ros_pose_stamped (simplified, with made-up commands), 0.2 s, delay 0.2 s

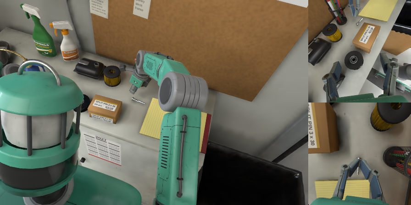R 590 -1 1074, 4 24 -97, 98 -19 -1, 4. L 423 221 1128, 44 -55 -71, -78 -63 0, 95. Base. Camera -45 -204 1863, 60 9 -79, 29 -95 11
right_pose: {position: {x: 0.5903, y: -0.0007, z: 1.0738}, orientation: {x: -0.767, y: -0.629, z: -0.092, w: 0.081}}
right_gripper: {position: 0.0040}
left_pose: {position: {x: 0.4229, y: 0.2208, z: 1.1283}, orientation: {x: 0.834, y: -0.398, z: 0.344, w: 0.167}}
left_gripper: {position: 0.0950}
base: {forward: 0.0000, left: 0.0000, turn_left: 0.000}

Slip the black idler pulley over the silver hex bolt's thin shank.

right_pose: {position: {x: 0.5918, y: -0.0004, z: 1.0532}, orientation: {x: -0.746, y: -0.659, z: -0.073, w: 0.066}}
right_gripper: {position: 0.0400}
left_pose: {position: {x: 0.4228, y: 0.2205, z: 1.1284}, orientation: {x: 0.834, y: -0.398, z: 0.344, w: 0.167}}
base: {forward: 0.0000, left: 0.0001, turn_left: 0.000}
